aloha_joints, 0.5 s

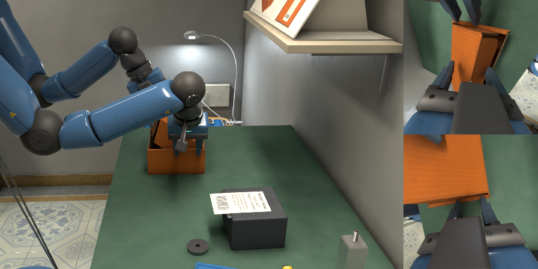R joints 3 27 85 30 -106 -74, 603 -139 80, 8 47 -88, 99 -17 0, 44. L joints -31 22 105 -9 -102 -73, 559 -28 135, 43 -7 -90, -89 15 -44, 74. Torso joints 651. Base. Camera 420 -1098 542, 21 90 -40, 98 -22 1
[-0.534, 0.387, 1.832, -0.161, -1.787, -1.272, 0.79, 0.059, 0.477, 1.479, 0.523, -1.853, -1.290, 0.47, 0.651, 0.000, 0.000, 0.000]

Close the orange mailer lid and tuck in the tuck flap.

[-0.507, 0.442, 1.667, -0.097, -1.843, -1.269, 0.79, 0.055, 0.472, 1.465, 0.508, -1.841, -1.294, 0.47, 0.650, 0.000, 0.000, 0.000]
